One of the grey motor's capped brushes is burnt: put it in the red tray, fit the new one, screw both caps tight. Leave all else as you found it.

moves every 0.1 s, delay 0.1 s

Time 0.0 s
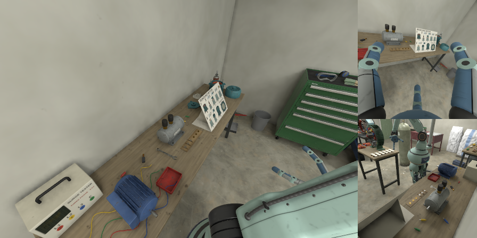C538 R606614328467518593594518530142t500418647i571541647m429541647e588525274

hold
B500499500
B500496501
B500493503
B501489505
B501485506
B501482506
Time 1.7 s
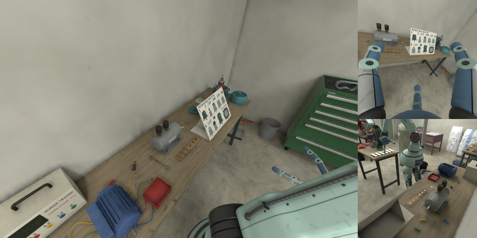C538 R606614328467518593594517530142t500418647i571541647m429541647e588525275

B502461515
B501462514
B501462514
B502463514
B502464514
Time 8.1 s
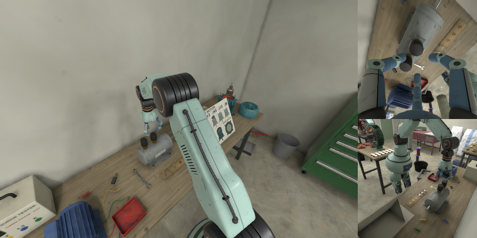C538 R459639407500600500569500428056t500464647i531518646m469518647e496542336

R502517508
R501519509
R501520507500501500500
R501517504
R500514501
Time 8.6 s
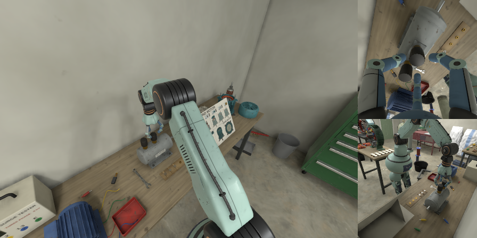C538 R460647410500600500568500427056t500464647i531518646m469518647e495548340

R500511500
hold
R500502500
hold
hold
Rt500505500i497498501m505497500
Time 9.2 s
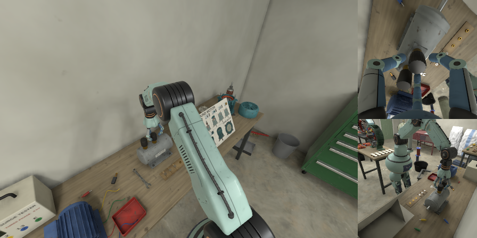C538 R460652411500600500568500427056t500464647i531518646m469518647e494551342

hold
Rt500505500i496498500
Rt500505500i495497500m505497500
Rt500505500i495497500m504498500
Rt500505500i495497500m505497500
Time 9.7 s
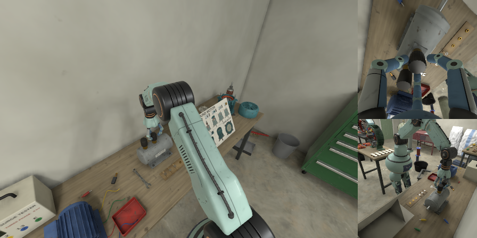C538 R460652411500600500568500427043t500471647i526515647m475514647e494551342

Rt500501500i495497500m505497500
Ri495497500m501500500
Rt500507498i493496497m507496497
Rt500519492i480489489m521488489
R500500500t500523490i475486485m526485485
hold
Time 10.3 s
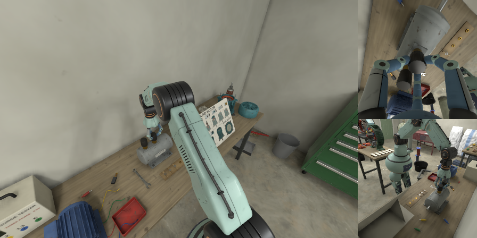C538 R460652411500600500568500427034t500475646i521513646m478513646e494551341

R500499500500499500500
R500499500500495500500
R500499500500491500500
R500499499500487500500
R500499499500483500500t500522490i476483485m527485484
R500499499500478500500t500525488i474480482m531485481
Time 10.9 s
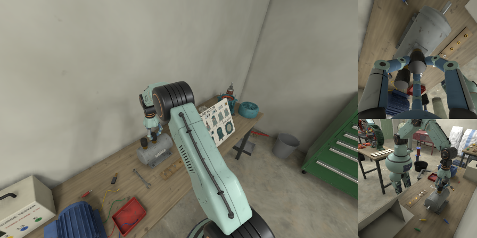C538 R460652411500600500576500435034t500475646i520514646m477511646e494551341

R500499499500476500500t500527486i473476479m535486478
R500499499500484500500t500528485i473474478m538487476
Ri474473478m538488476
hold
hold
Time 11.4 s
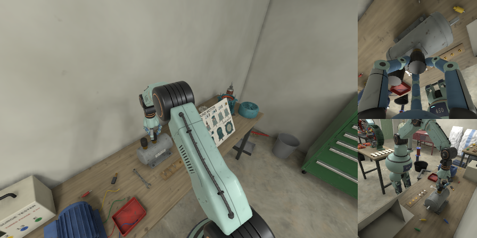C538 R460652411500600500592500460033t500475646i518516646m477509646e494550341

R500499500500486500500
R500499500500470500500i473473478m537488477
R500499500500456500500
R500499500500446500500
R499499501500443500500
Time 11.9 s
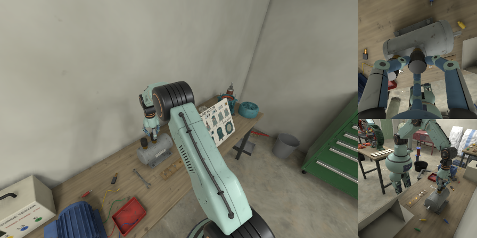C538 R460652411500600500600500499033t500475646i522513646m480512646e494550342

R499499502500443501500i468476476m533484478
R498499502499441501500
R498499502499441500500
R498499501500442500500
R497499501500442501500
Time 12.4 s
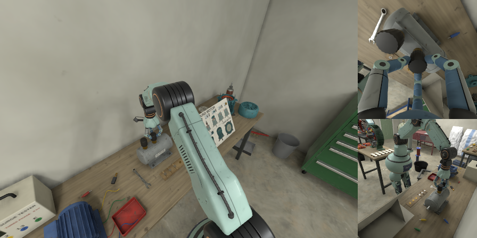C538 R460652411500600500547500588033t500475646i523512646m481513646e494551342

R497499500500442501500
R497499500500442500500
R497499499500442500500
R497499498499442500500
R497499498499442500500m532483478
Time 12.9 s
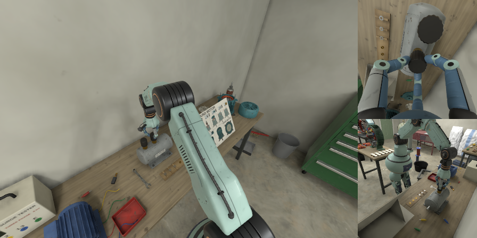C538 R460652411500600500443500582033t500475646i523512646m481512646e494550341

R498499497500442500500
R498499497500442500500
R499499497499442500500
R499499497499442500500
R500499497500442500500
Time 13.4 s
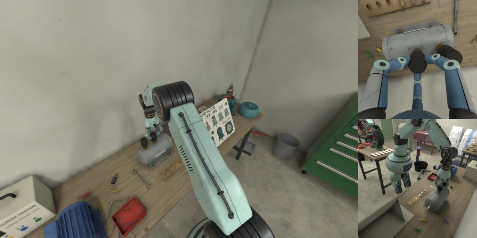C538 R460652411500600500401500487033t500475646i523512646m481512646e494550341

R500499497500441500500
R501499497499441500500
R501499497499443500500
R502499498500444500500
R502499498500455500500
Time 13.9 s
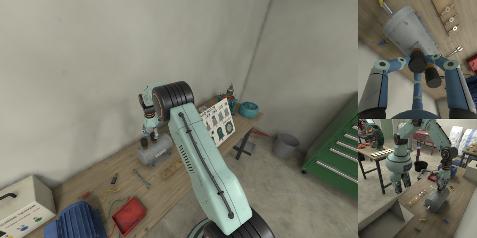C538 R459652411500600500467500406033t500475646i523512646m481512646e494550341

R502499499500469500500
R502499499500483500500
hold
Ri467477476m531483479
hold
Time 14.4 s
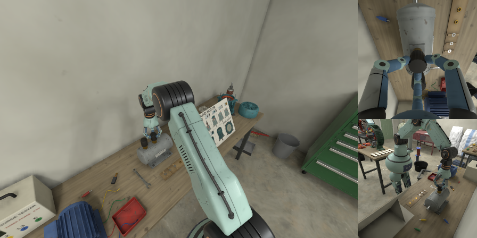C538 R459652410500600500517500401033t500475646i523512646m481512646e494550341

Rt500522490i474482484m524487486
R502499500499502500500t500508497i490493496m509495496
R502499500499503500500t500499500i501500500m499501500
R502499500500504500500t500497500i503501500m498502500
R502500500500507500500t500496500i504502500m497502500
R501500500500518500500t500494500i505503500m494504500
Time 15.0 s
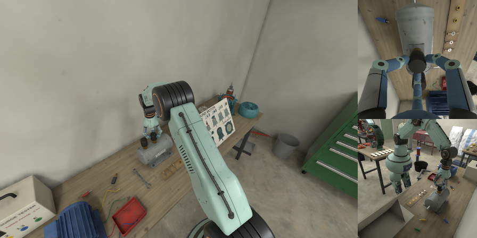C538 R460652411500600500513500401039t500471647i525513647m478513646e494550341

R500500500500531500500i503503500m493504500
R500500500500544500500t500498500i501502500m495502500
R500500500500553499500m498500500
R500500500500556499500t500501500
R500501500500557500500
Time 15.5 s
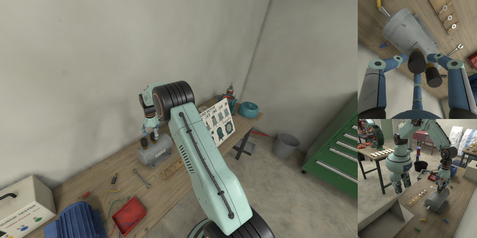C538 R460652411500600500442500418050t500467647i528516647m471516646e494550341

R500500500501557500500
R500500500500557499500
R500500500500557500500
R500500500500557500500
R500500500500557500500
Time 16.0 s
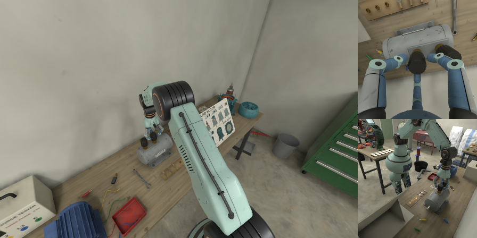C538 R460652411500600500401500513049t500467647i528516647m471516646e494550341

R500501500500557500500
R500501501500557499500i500502500
R500500501500557499500i500501500
R500500500500557500500
R500499500501556500500
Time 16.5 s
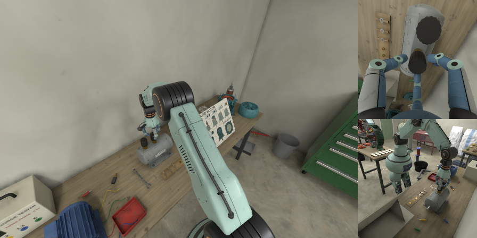C538 R460652411500600500465500593049t500467647i528516647m471516646e494550341

R500499500501557500500
R500500500500557500500
R500500500500557500500
R500500500500558499500
R500500500500557499500
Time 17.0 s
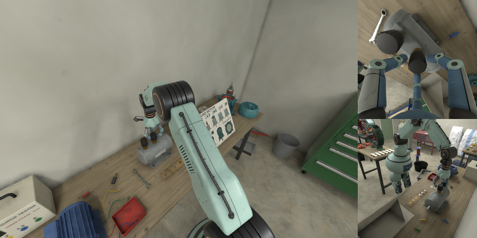C538 R460652411500600500566500575049t500467647i528516647m471516646e495550341

R500500500500554500500
R500500500501544500500
R500500500501531500500
R500500500500517500500
hold
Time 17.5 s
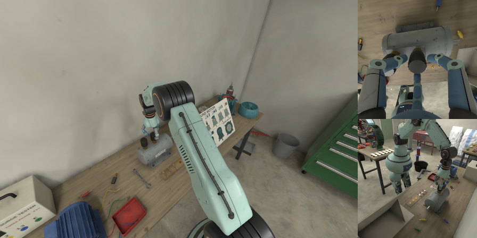C538 R460652411500600500600500505049t500467647i528516647m471516646e494550341

hold
R500500500500498500500t500505500i496497500m504498500
R500500500500497500500
R500500500500497500500t500505500i496497500m504498500
R500500500500497500500t500505500i496498500m504498500
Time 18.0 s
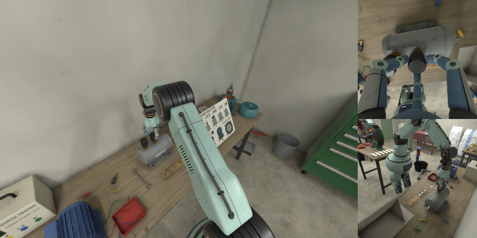C538 R460652411500600500600500506042t500472647i525514647m474515646e495550341

R500500500500497500500t500501500i496498500m504498500
R500500500500495500500i498499500m504498500
R500500500500484500500t500506498i494496498m506497498
R500500500500471500500t500518493i481488490m519490491
R500500500500458500500t500523490i474484485m525486486
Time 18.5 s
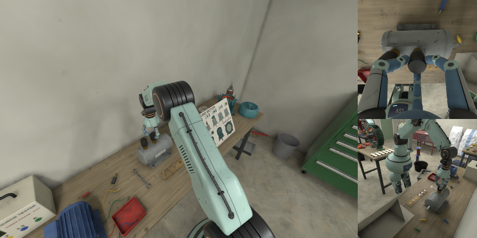C538 R460652411500600500597500525036t500473647i522513647m478512647e494550341

R500500500500448500500
R500500500500444500500t500522489i475483484m525486485
R500499500499443500500t500525488i472481481m529485482
R500499500499442500500t500527486i469479478m532483479
R500499500500443501500t500528485i468478477m533482478
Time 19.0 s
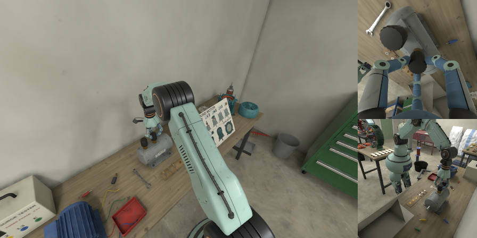C538 R460652411500600500532500595033t500475646i521514646m478512646e494550341

R500499500500443501500
R500499500500443500500m533483478
R500499500500442500500
R500499500499443500500
R500499500499443500500i469477477
